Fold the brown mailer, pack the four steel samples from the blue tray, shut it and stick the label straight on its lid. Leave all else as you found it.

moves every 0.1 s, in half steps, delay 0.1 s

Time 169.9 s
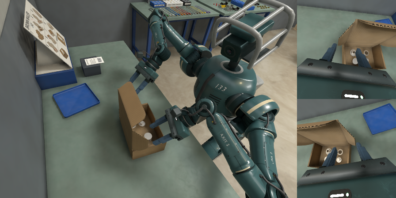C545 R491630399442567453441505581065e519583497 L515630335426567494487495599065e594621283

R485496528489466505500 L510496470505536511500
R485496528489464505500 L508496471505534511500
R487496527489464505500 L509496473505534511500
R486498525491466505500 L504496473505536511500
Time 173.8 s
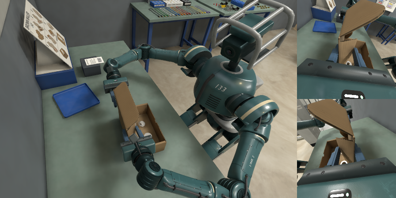C545 R482636377534531411407501465038e504630488 L493637345467531589594498535040e582643292

R501500497500500500490 L499500498500500500460
R499502498500500500490
R498500501500502500472
hold
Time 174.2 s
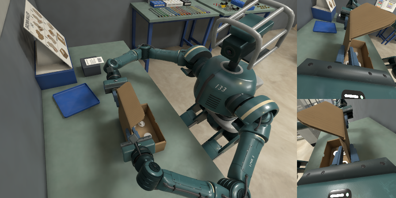C545 R482637376534531411406501465012e504630488 L493637345467531589594498535008e582643292

hold
L499502498500498500500
hold
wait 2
R497500499500502500540 L501502497500498500540
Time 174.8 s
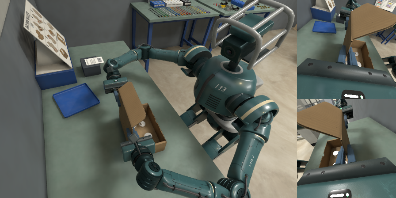C545 R483637377535531412407501464008e504630487 L493637345468531589594499535007e582643292

R497500499500502500540 L501502497500498500540
R500500500500502500540 L500502500500498500540
R502500499500502500534 L498500501500498500538
hold
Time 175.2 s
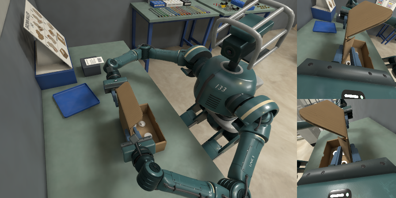C545 R482636377534531411407501464031e504630487 L493637344467531589594499535027e583643292

hold
hold
hold
R495502512 L504498491
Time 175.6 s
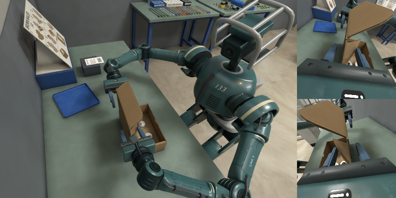C545 R482636376534531411406501465056e504630488 L493637344467531589593499536056e583643292

R487502531 L510498472
R480500553 L519500450e522494486
R476498571 L526502433e531490482
R476488580 L539508431e539498480
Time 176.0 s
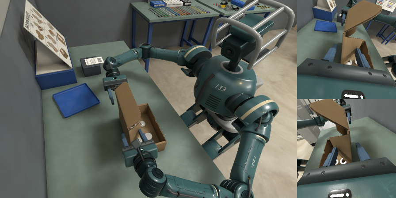C545 R480637383534531411406501465056e506631492 L495637338466531589593499536056e585642290

R479468581 L550518436e549504477
R486440568 L556526451497502499534
R490418550 L556532473492502497500
R498406521e497464499 L544530493484500495500
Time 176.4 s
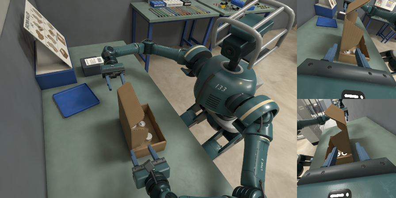C545 R475629400534531411406501465056e510628500 L506640325467532589593499535060e596643286

R507404487e486458482 L524522503475500490500
R513416464504500503500e482458469 L514514511469500487500e500482496
R513440455510502506500 L512510514467500488500e496470493
R514462457517504511500 L510510515467500488500
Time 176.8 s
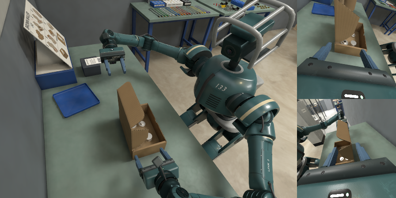C545 R476609399533533412406501465056e508619497 L513645325469549582593499536090e601640283

R511478465524506517500 L508510516467500488500
R510490468531506520500 L509512518467502488500
R510494468531506520500 L509510518467502488500
R510496468529506521500 L509510518467500488500
